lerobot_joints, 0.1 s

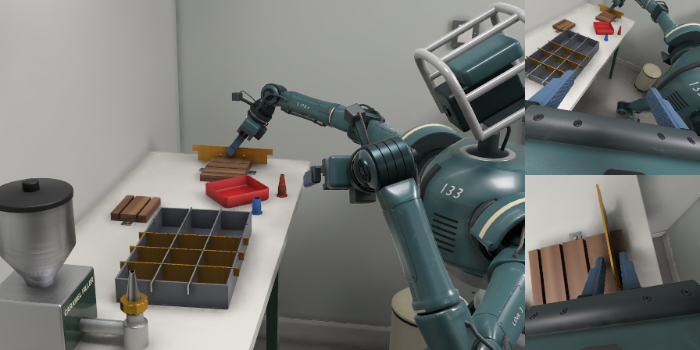R joints 67 85 -53 42 -86 65 -27, 411 -798 45, 56 -19 -81, -33 -94 0, 22. L joints 71 48 -17 112 -54 88 -17, 349 146 294, 1 -90 -45, -100 1 -5, 110. Torso joints 265. Base. Camera 674 1238 713, -16 -93 -34, -99 17 1
{"right_j1.pos": 67.3, "right_j2.pos": 84.8, "right_j3.pos": -53.1, "right_j4.pos": 42.3, "right_j5.pos": -86.2, "right_j6.pos": 65.3, "right_j7.pos": -27.2, "right_grip.pos": 20, "left_j1.pos": 70.6, "left_j2.pos": 48.2, "left_j3.pos": -16.9, "left_j4.pos": 111.6, "left_j5.pos": -53.6, "left_j6.pos": 88.4, "left_j7.pos": -17.4, "left_grip.pos": 100, "t1.pos": 265.4, "forward.pos": 0.0, "left.pos": 0.0, "turn_left.pos": 0.0}

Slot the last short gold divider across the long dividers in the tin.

{"right_j1.pos": 67.1, "right_j2.pos": 85.1, "right_j3.pos": -53.2, "right_j4.pos": 42.8, "right_j5.pos": -86.0, "right_j6.pos": 65.2, "right_j7.pos": -26.9, "right_grip.pos": 0, "left_j1.pos": 70.6, "left_j2.pos": 48.2, "left_j3.pos": -16.8, "left_j4.pos": 111.6, "left_j5.pos": -53.6, "left_j6.pos": 88.4, "left_j7.pos": -17.4, "left_grip.pos": 100, "t1.pos": 265.4, "forward.pos": 0.1, "left.pos": -0.1, "turn_left.pos": 0.0}
